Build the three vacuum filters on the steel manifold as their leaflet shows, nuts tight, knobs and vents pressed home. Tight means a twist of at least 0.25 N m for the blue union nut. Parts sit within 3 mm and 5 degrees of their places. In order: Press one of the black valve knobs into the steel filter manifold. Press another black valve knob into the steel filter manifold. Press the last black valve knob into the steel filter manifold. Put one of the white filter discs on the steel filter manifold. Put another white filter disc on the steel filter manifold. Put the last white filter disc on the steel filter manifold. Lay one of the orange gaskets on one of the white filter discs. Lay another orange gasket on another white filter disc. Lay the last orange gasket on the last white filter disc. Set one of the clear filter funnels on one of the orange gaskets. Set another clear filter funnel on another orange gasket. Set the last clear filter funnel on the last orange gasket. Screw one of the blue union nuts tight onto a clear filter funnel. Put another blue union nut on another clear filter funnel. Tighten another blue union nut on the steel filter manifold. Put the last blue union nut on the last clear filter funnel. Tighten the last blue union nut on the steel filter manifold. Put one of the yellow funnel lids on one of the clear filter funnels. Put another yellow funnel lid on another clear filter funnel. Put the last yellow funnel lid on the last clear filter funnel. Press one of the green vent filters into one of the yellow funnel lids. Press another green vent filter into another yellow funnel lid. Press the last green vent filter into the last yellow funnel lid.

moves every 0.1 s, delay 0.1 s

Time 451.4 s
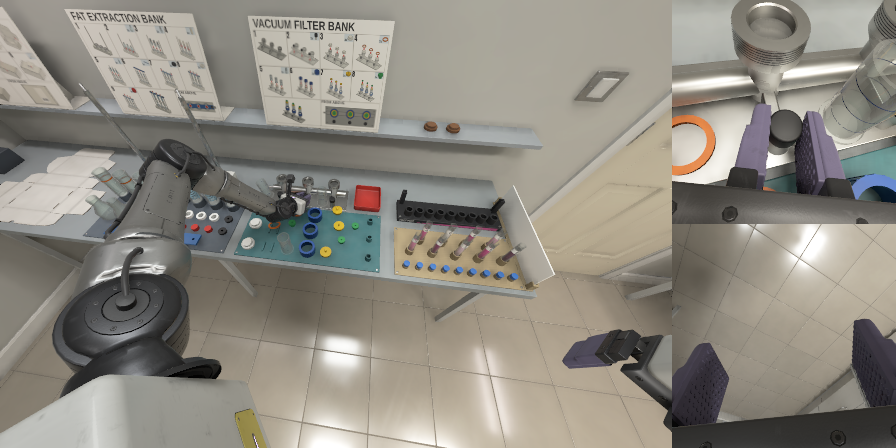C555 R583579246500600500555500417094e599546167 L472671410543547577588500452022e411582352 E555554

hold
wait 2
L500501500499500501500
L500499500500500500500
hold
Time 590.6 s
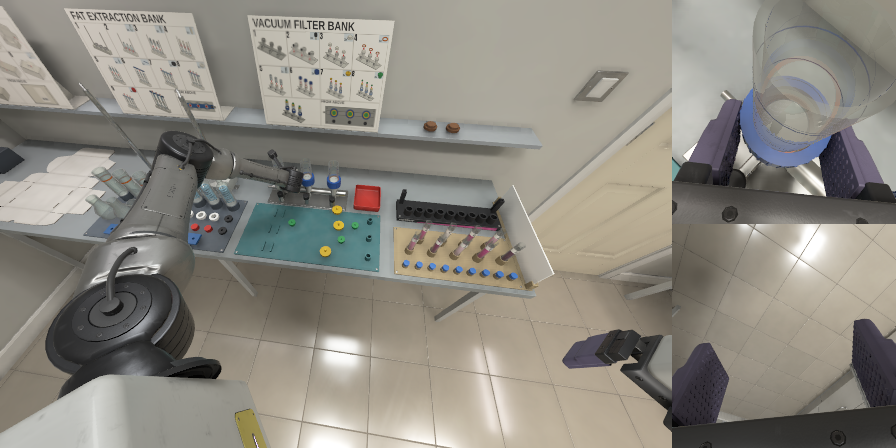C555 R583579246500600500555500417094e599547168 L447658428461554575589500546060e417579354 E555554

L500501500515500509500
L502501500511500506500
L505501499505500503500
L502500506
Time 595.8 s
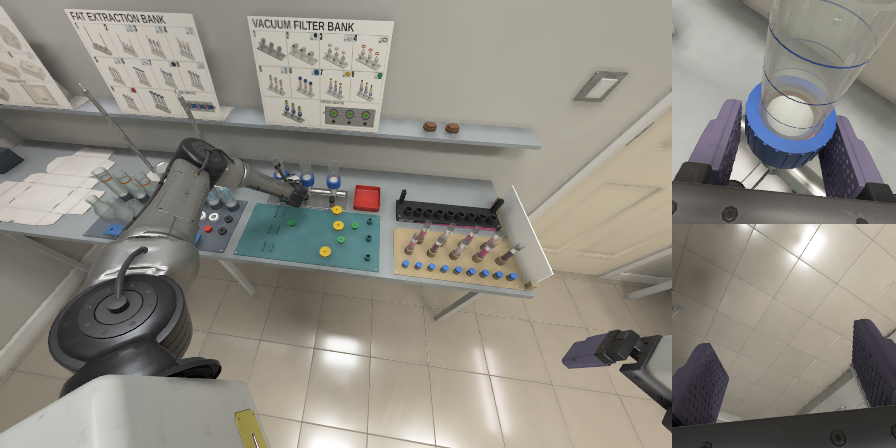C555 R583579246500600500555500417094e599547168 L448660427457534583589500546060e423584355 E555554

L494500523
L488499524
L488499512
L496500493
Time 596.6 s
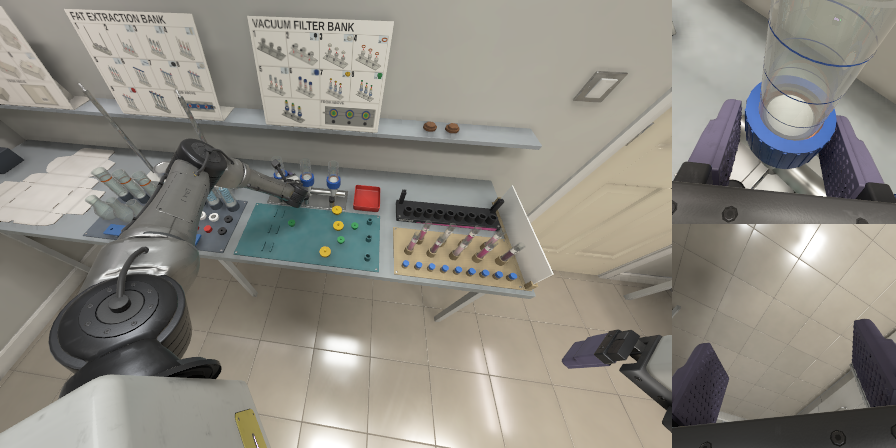C555 R583579246500600500555500417094e599547168 L448660426457534583589500546060e422585355 E555554

L506499503e507499502
hold
hold
hold
L496499515
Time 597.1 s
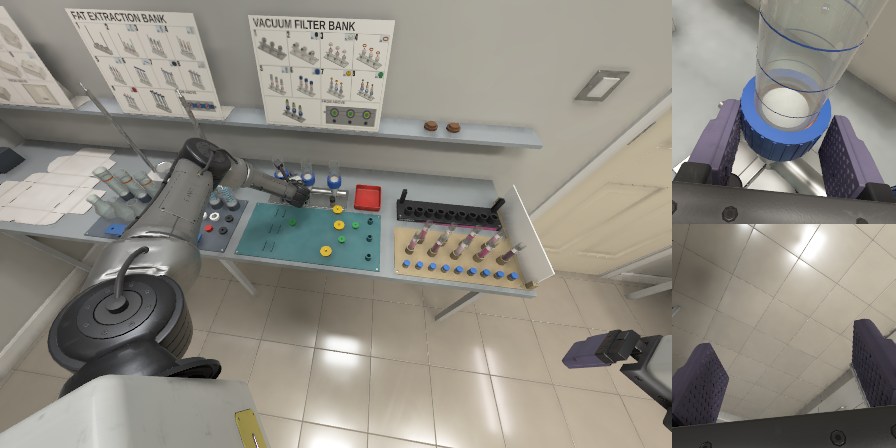C555 R583579246500600500555500417094e600547168 L449660427456534583588500547060e424584356 E555554

L489499526
L487499521
L491499503
L501500484
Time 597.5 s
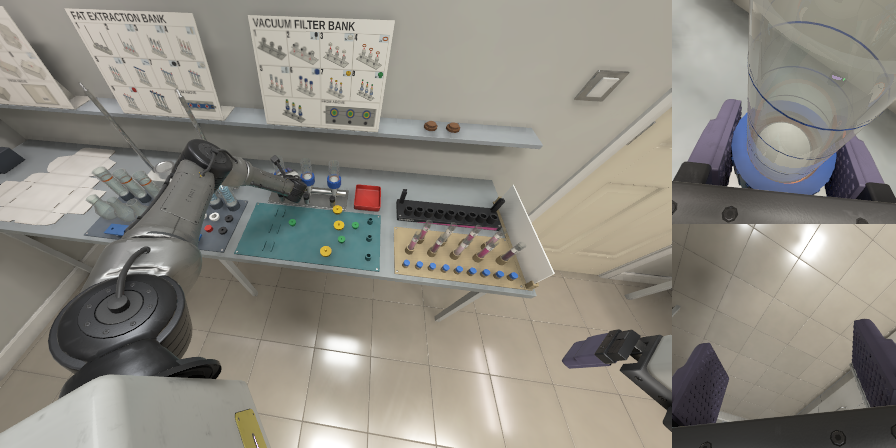C555 R583579246500600500556500417094e599547167 L444660434456534583589500546060e423585355 E555554

L510501474
L513501482
L509501498
L500500516
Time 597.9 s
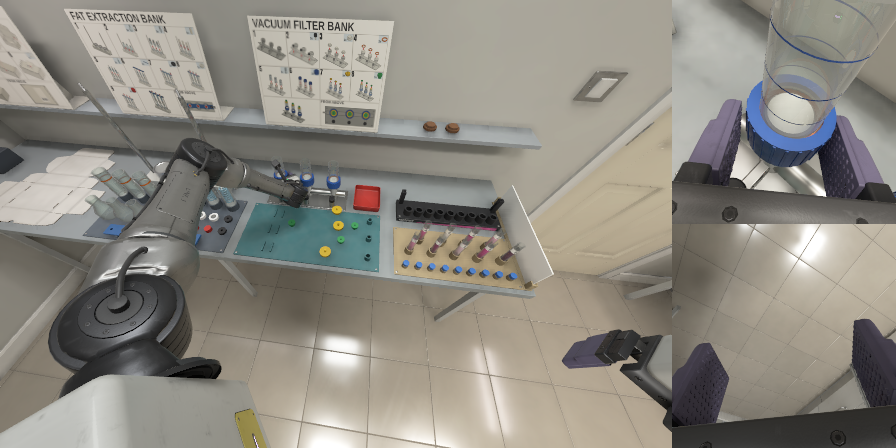C555 R583579246500600500555500417094e599547168 L448660427457534583589500546060e423585355 E555554

L490499526
L488499519
L491499502
L501500484e494495500
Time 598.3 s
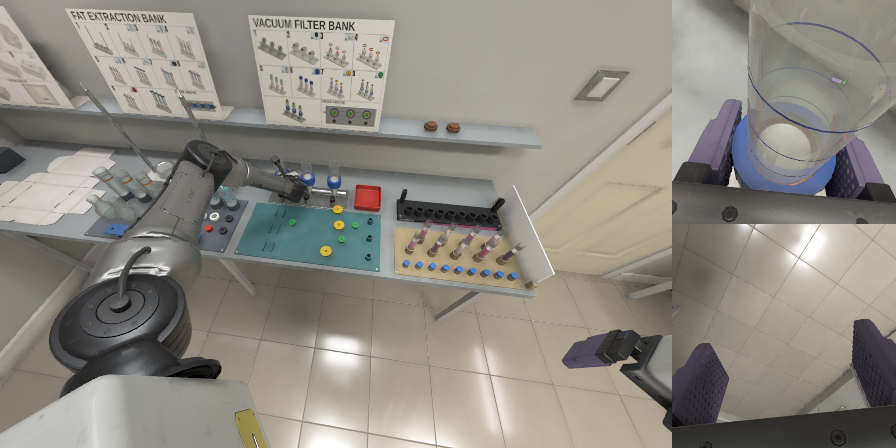C555 R583579246500600500555500417094e599547167 L444660434456534583589500546060e423585355 E555554

L510501474e496495500
L512501482e502498501
L509501498
L500500517
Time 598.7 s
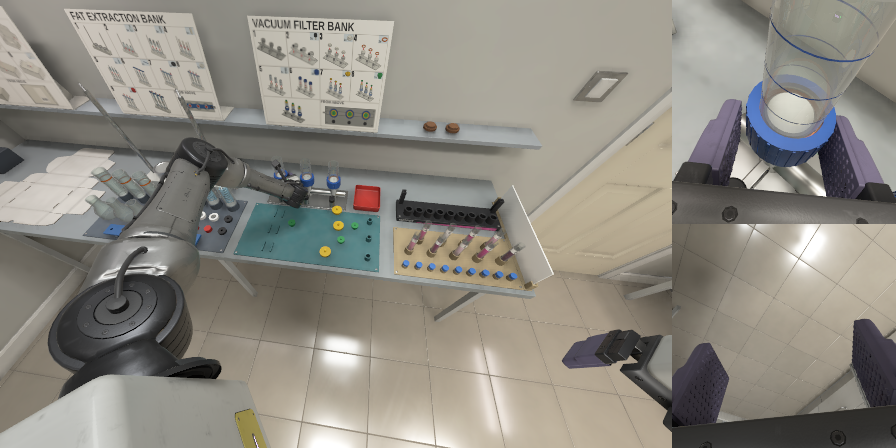C555 R583579246500600500555500417094e599547168 L448660427457534583589500546060e424584356 E555554

L490500526
L488499518
L491499502
L500500484
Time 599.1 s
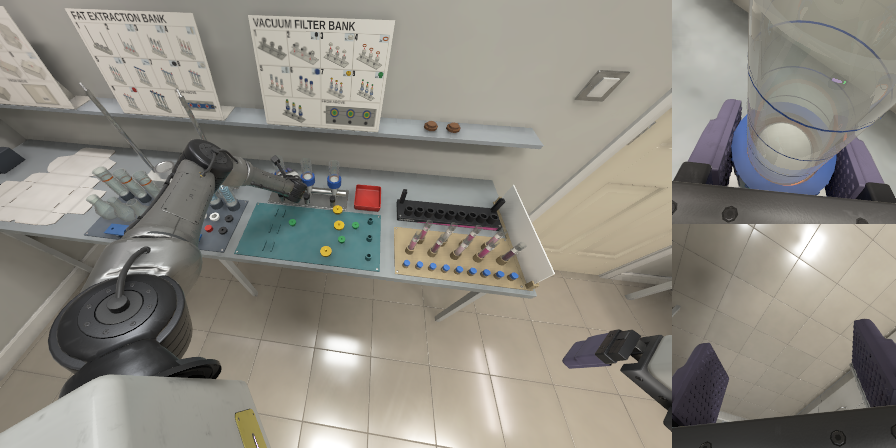C555 R583579246500600500555500417094e599547168 L445660433456534583589500546060e425585355 E555554

L510501474
L513501481
L511502496
L500501515
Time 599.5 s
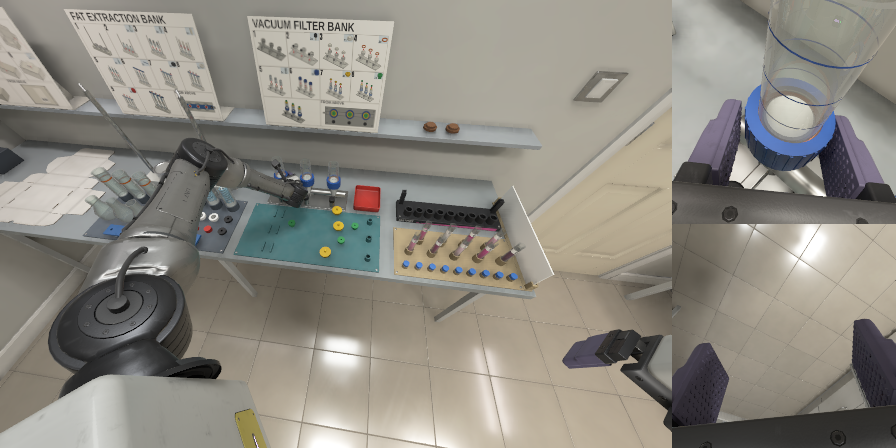C555 R583579246500600500555500417094e599547168 L448660427457535583589500546060e423584355 E555554

L490499526
L487498521
L490499505
L500500486
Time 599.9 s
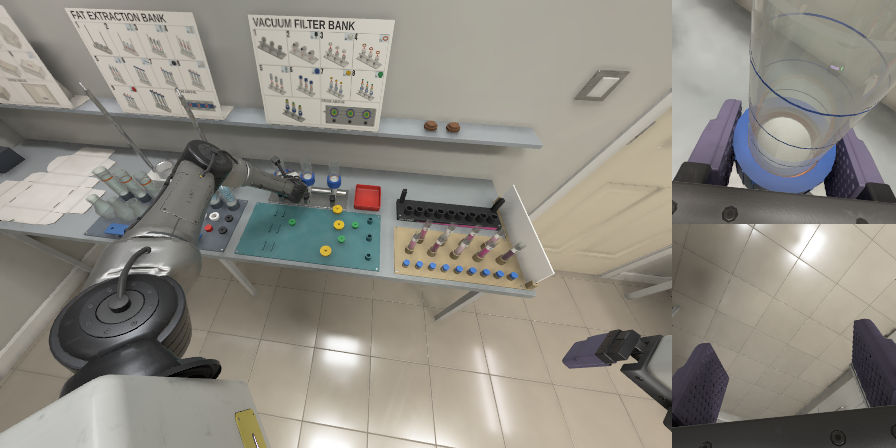C555 R583579246500600500555500417094e599547167 L444660433456534583588500547060e423585355 E555554

L509501475e496494500
L506502486
L499502505
L496501512
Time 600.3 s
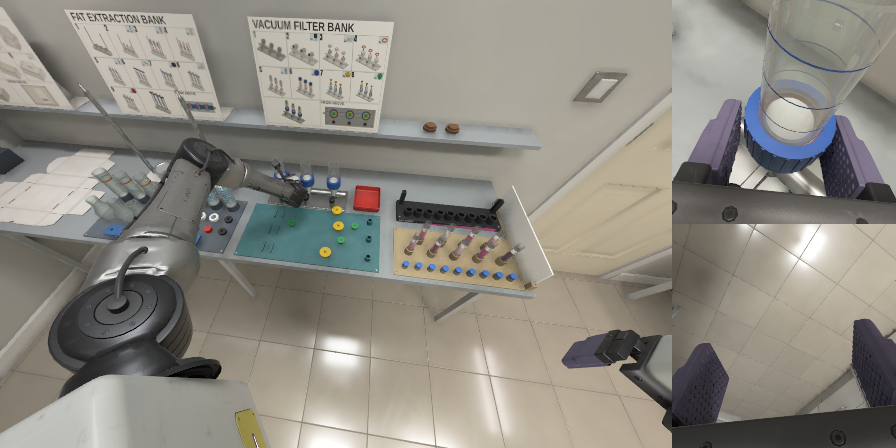C555 R583579246500600500555500417094e599547168 L446661428457535583589500546060e423585355 E555554

hold
hold
hold
hold
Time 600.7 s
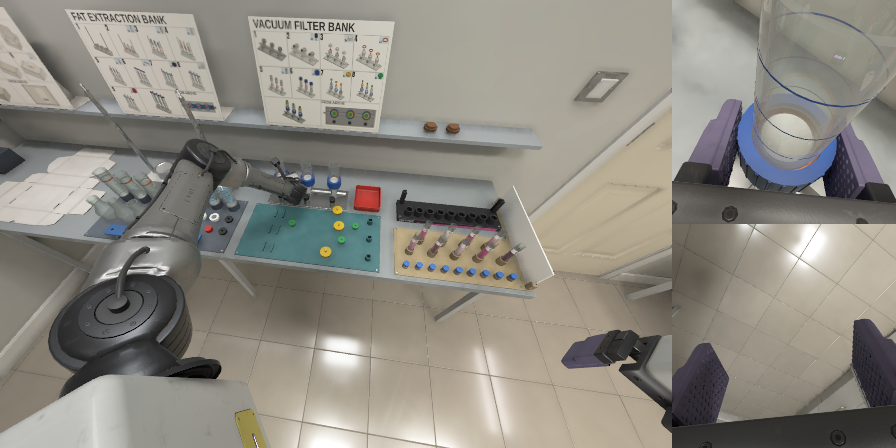C555 R583579246500600500555500417094e599547167 L446660431457534583589500546060e424585355 E555554

hold
L500500500500500500495
hold
hold
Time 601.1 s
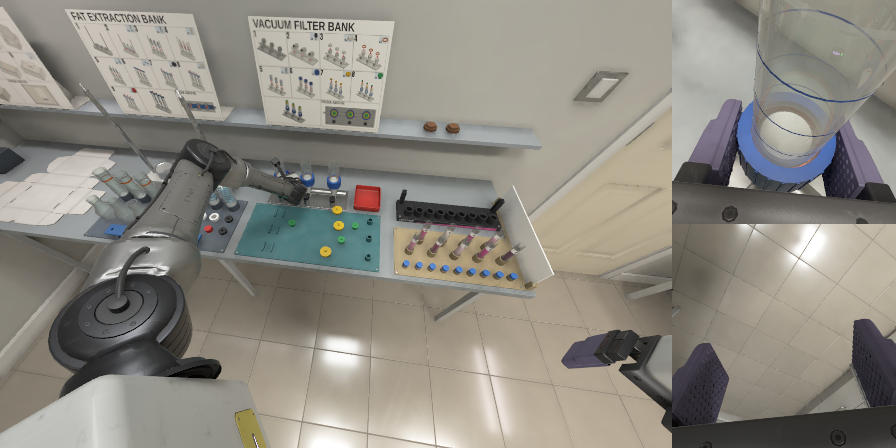C555 R583579246500600500555500417094e599547167 L446660431457534583589500546060e424585355 E555554

hold
L500500501500500500495
hold
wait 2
L501500501500507500500
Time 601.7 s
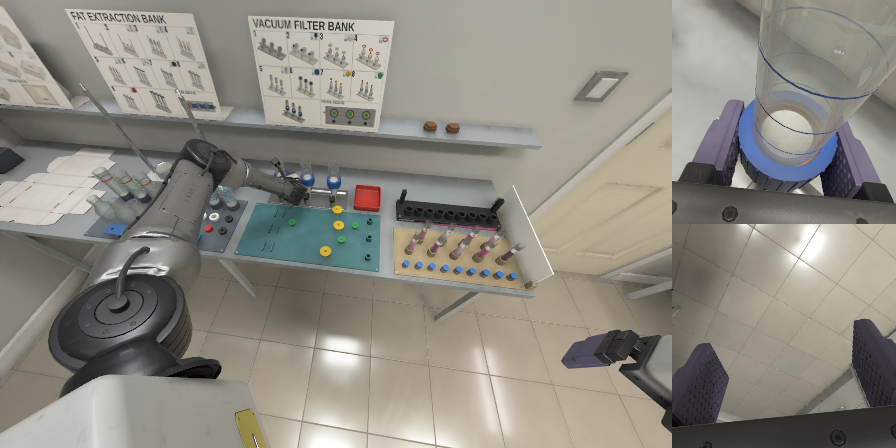C555 R583579246500600500555500417094e599547168 L446660431457534583589500546057e424585355 E555554

L501500501500515500500
L502500501500522500500
L502500502500525500500
L503500501500526500500
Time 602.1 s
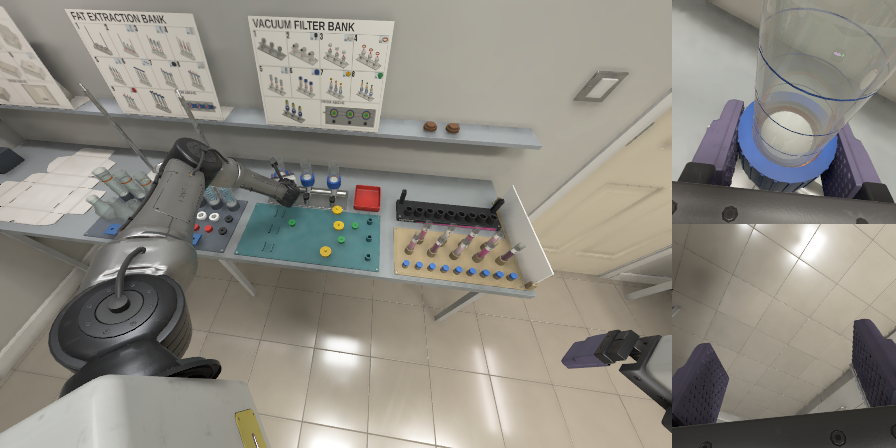C555 R583579246500600500555500417094e599547167 L446660431473534590596500528057e419583355 E555554

L503500500500525500500
L503500499500522500500
L502500498500518500500
L501500498499511500500
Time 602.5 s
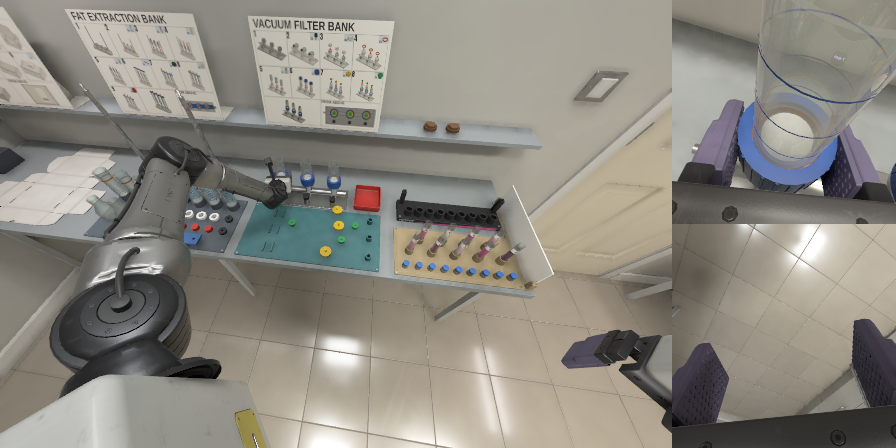C555 R583579246500600500555500417094e600547167 L447660431503534594600500497057e410581352 E555554

L501500499
hold
hold
L501500499500502500510
hold
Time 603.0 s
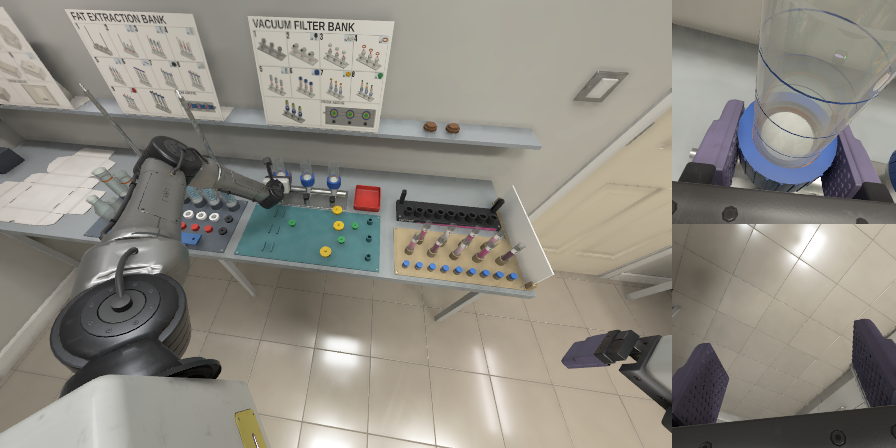C555 R583579246500600500555500417094e599547167 L447661431505535594600500494057e409580352 E555554

hold
hold
L499500500
hold
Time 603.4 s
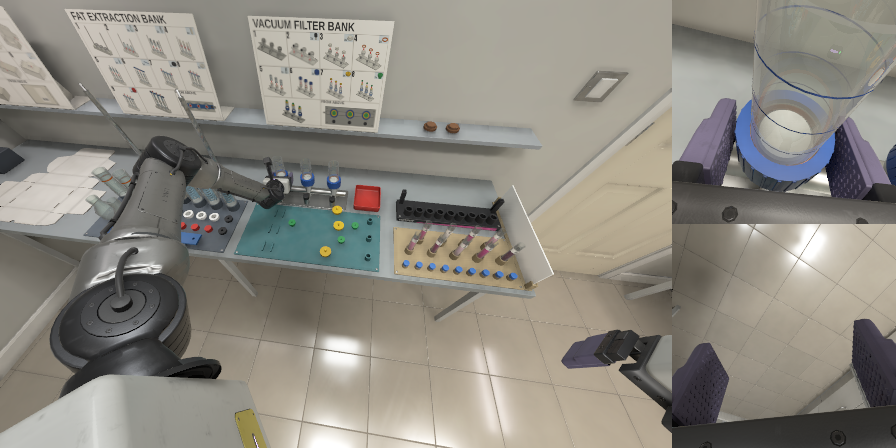C555 R583579246500600500555500417094e599547168 L447661431507535594600500493067e409580352 E555554

L499500497
L499499491
L499500482
L498500473
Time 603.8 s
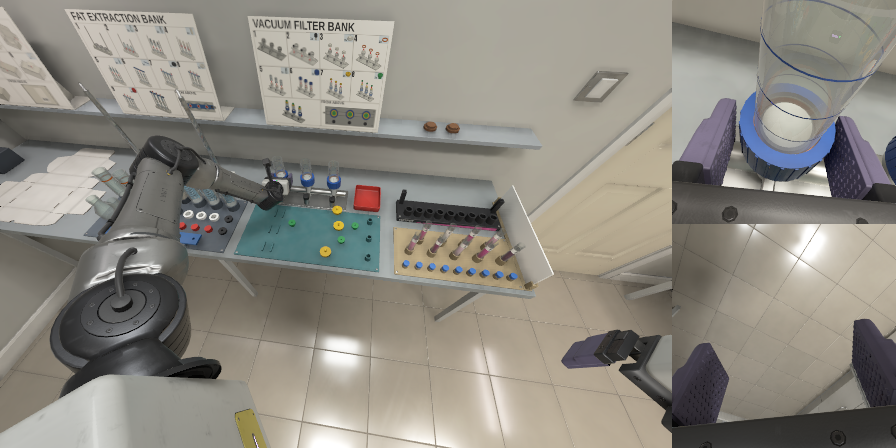C555 R583579246500600500556500417094e599547167 L447660427507535594600500493067e407579351 E555554

L499495469499499500500
L499484473496498500500
L500470482491495500500
L502458491485492500500
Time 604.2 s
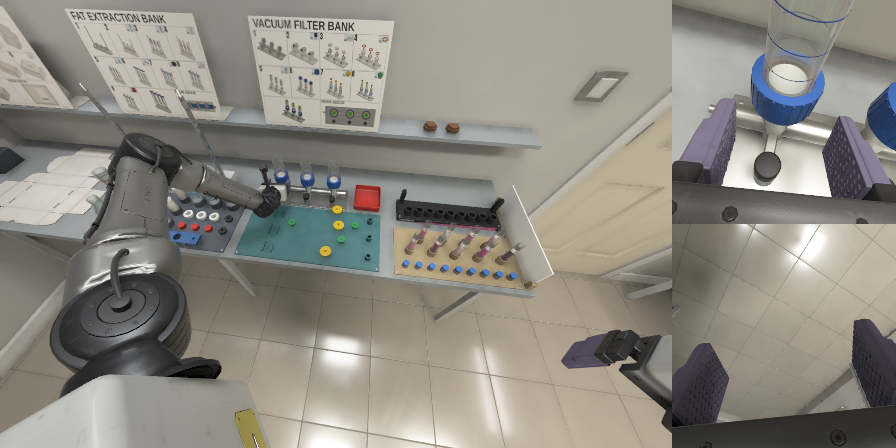C555 R583579246500600500555500417094e599547168 L446654416503540591600500496067e398574347 E555554

L509453496480490499500
L519454495476488498500
L531466491474488497500
L541483488473488496500
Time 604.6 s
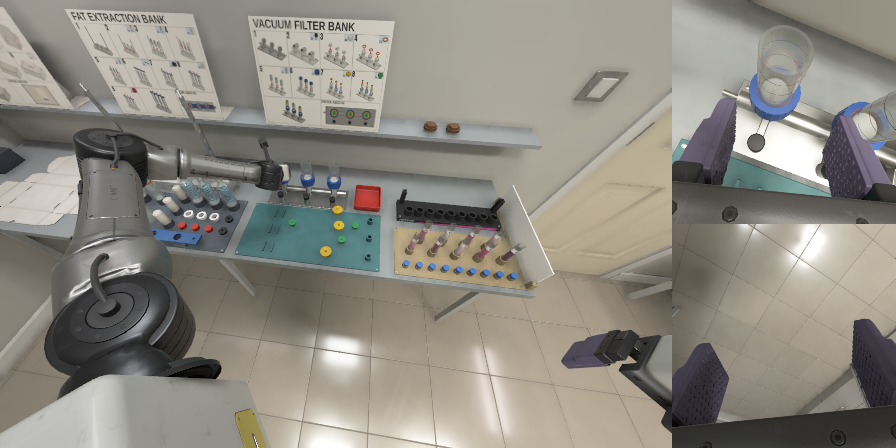C555 R583579246500600500555500417094e600547167 L453637413491567573599500513067e393570344 E555554

L548495486473487495500
L550501485473486493500
L551503484474486492500e544500521
L552502484475487491500e546498518
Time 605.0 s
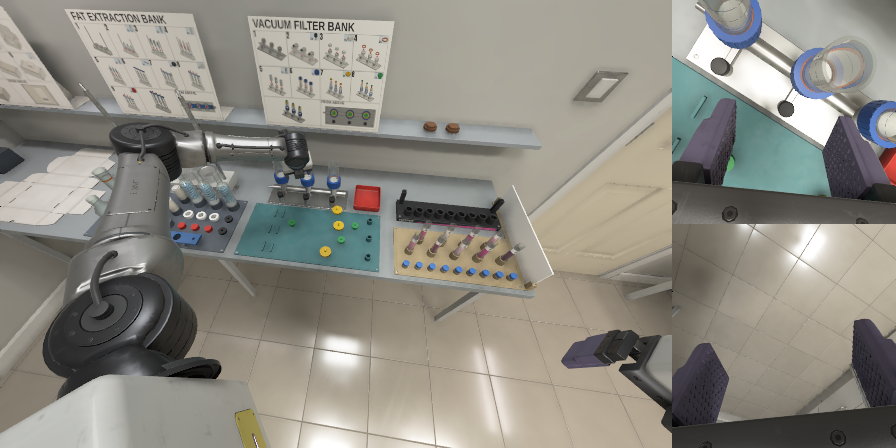C555 R583579246500600500555500417094e599547167 L471636408487589545596500529067e405571351 E555554

L554500485476487490500
L555501485478488490500
L552508485482490491500
L545519487486492492500
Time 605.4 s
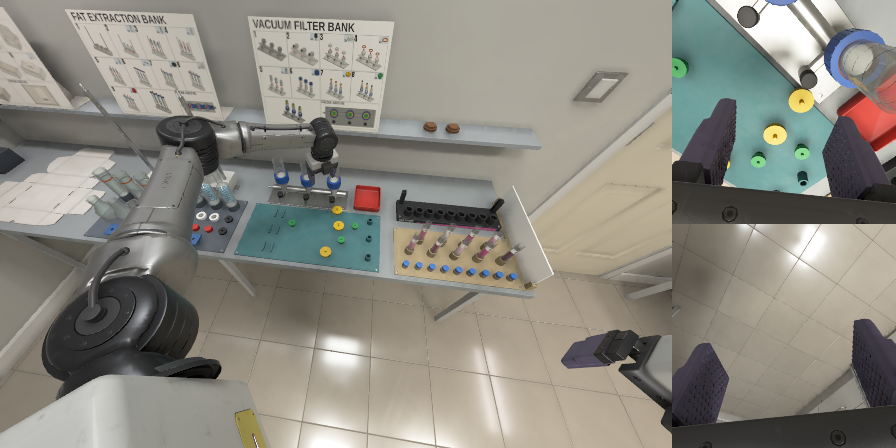C555 R583580246500600500555500417094e599547167 L496637400496600508588500547067e428572358 E555554

L531533492491495495500
L514545496
L503553499499499499500e515518499
L499553500
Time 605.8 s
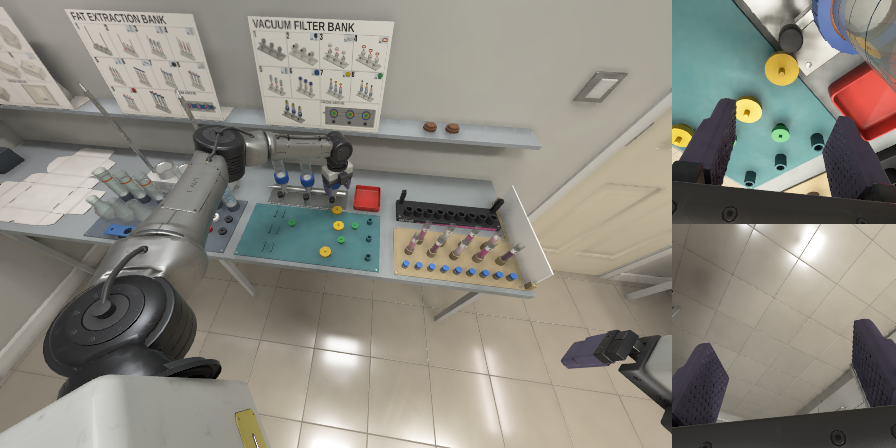C555 R583579246500600500555500417094e599547168 L504654398500600499586500551067e439579358 E555554

L499544501
L500531500
L500517500
hold
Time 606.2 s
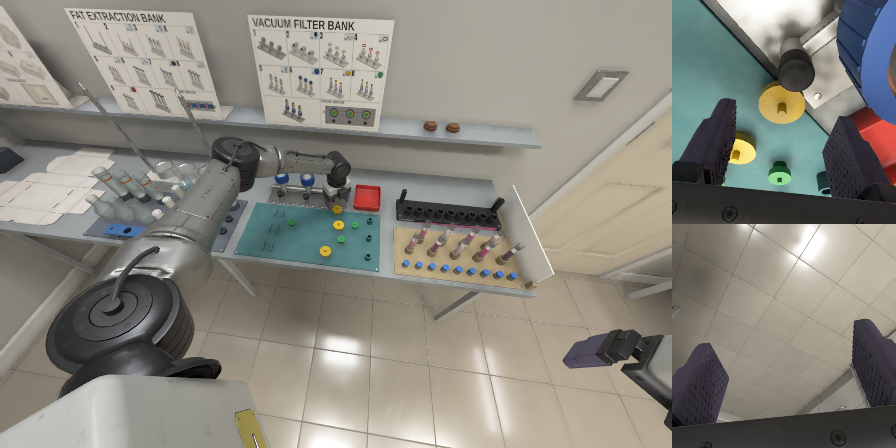C555 R583579246500600500556500417094e599547168 L504668398500600499586500552067e443585357 E555554

hold
L500500500
hold
L500504500501500500486
L499511500
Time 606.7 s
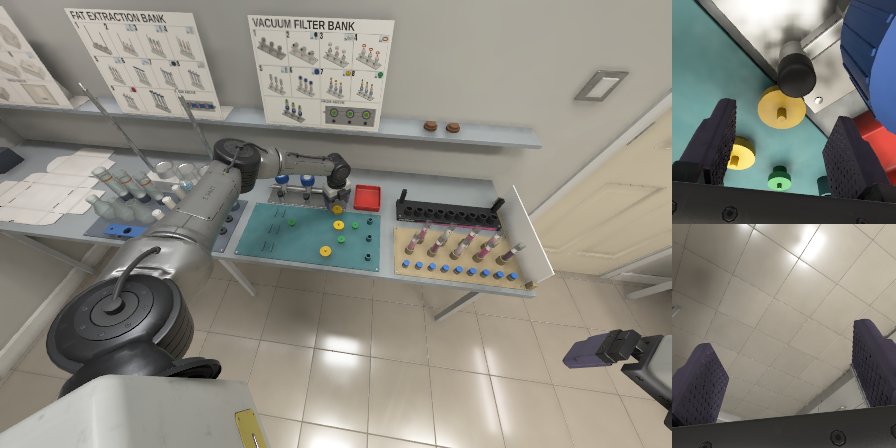C555 R583579246500600500555500417094e599547168 L504668398500600500586500552067e443586357 E555554

L499517499500501500500
L500518499
L500515500
L500511500
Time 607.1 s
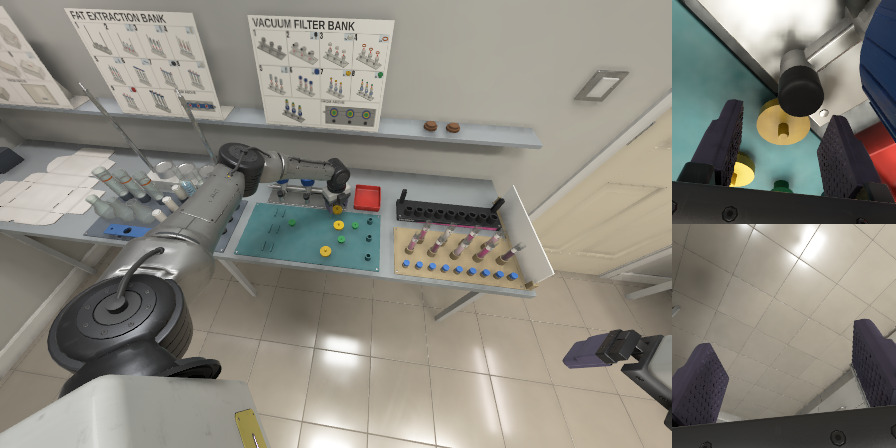C555 R583579246500600500555500417094e599547168 L504675398500600500586500551053e446589356 E555554

L500506500
hold
hold
L500500500
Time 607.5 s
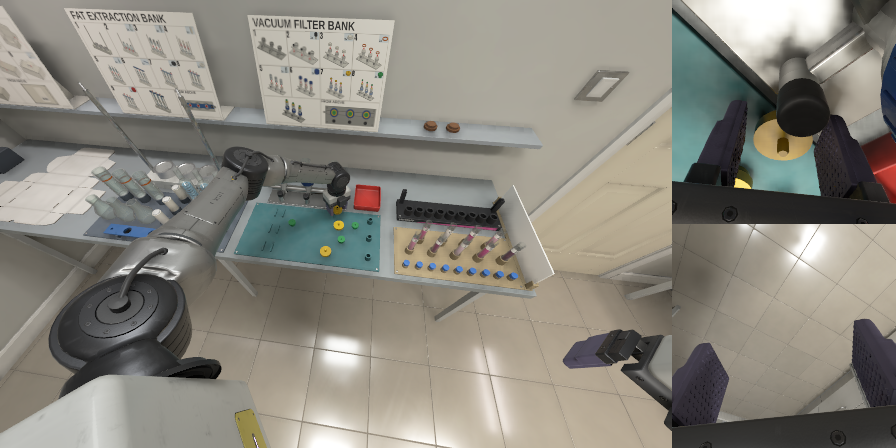C555 R583579246500600500555500417094e599547168 L504677398500600500586500551053e446590356 E555554

hold
L499500500500500500485
hold
hold
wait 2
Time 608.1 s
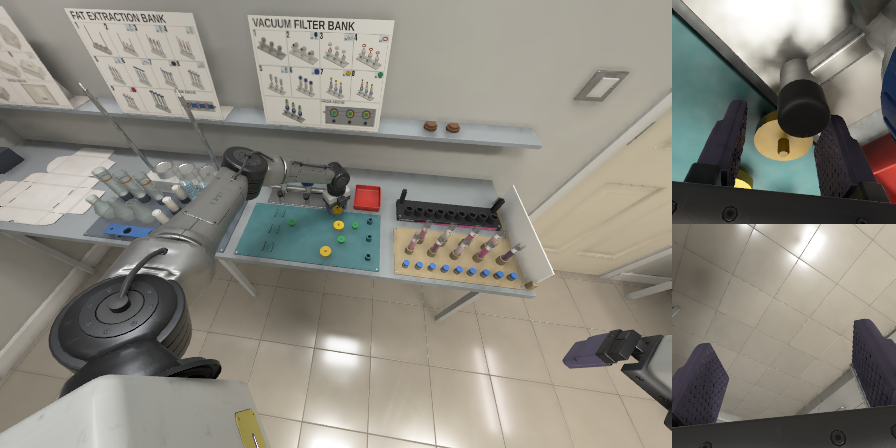C555 R583579246500600500555500417094e599547168 L504677398500600500586500551050e446590356 E555554

hold
L500496500
L500489500500499500500
L500478501500497500500
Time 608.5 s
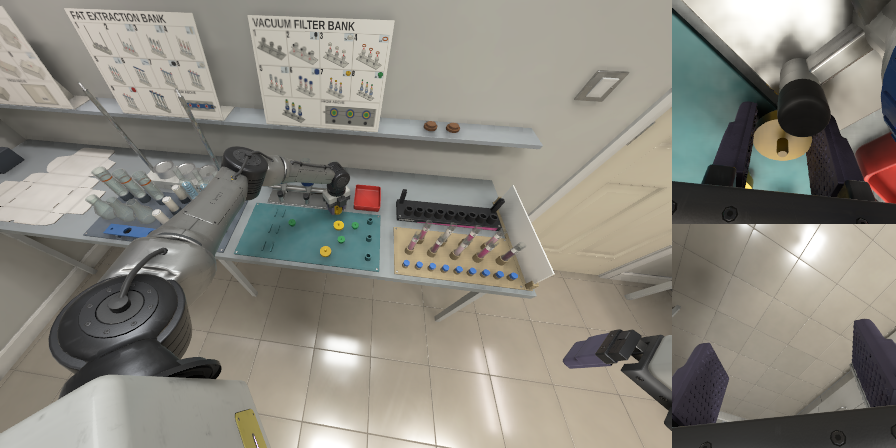C555 R583579246500600500555500417094e599547168 L504676398500600500586500551040e445589356 E555554

L500466500500494500500e489480504
L501456501500490500500e487476504
L500450502500486500500e485476503
L500448503500483500500e487479503
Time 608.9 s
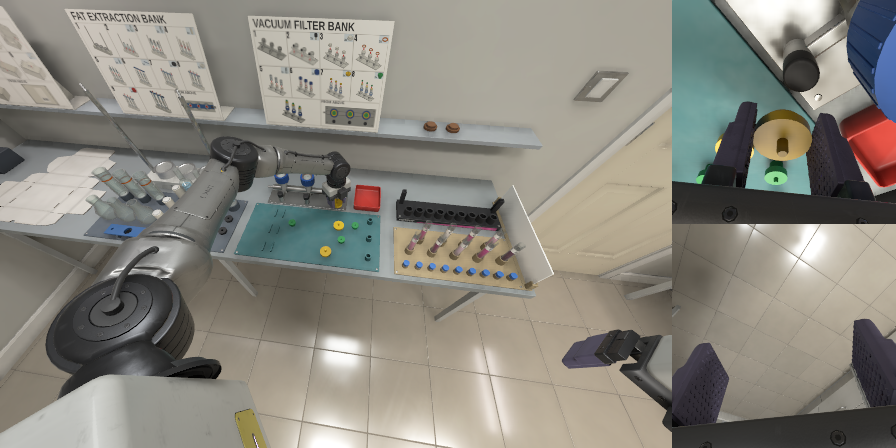C555 R583579246500600500555500417094e599547167 L504661398500600501580499560040e440581358 E555554

L500449504500481500500e489481502
L500451507499481500500e493482501
L499452509499481500500
L499454516500482500500
